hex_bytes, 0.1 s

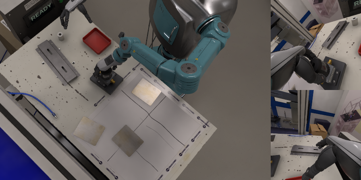R -178 1141 736, 14 88 -45, -96 0 -29, 96, tips 15 -12 123, 21 106 124, 4 106 125. L -42 1211 531, 1 100 -1, 91 0 42, 61, tips 15 -9 124, 21 -84 126, 4 -85 125. Base. Camera 1324, 7 94 34, 100 -8 0

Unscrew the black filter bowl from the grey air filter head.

8008008008008008000008008008008008008008008008008018058007F880AA3D5F7800800800800800800800800800800800800
